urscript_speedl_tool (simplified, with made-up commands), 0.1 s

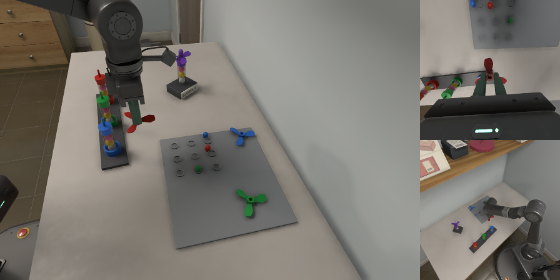R -154 413 465, 0 100 0, 29 0 -96, 17. Base. Camera 573, 3 72 69, 100 -5 0

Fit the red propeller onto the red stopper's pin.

speedl(in_tool([-0.063, -0.232, -0.038, 0.00, -0.02, -0.60]), a=5)
rq_move(227)
set_base([0.000, 0.000, 0.00])
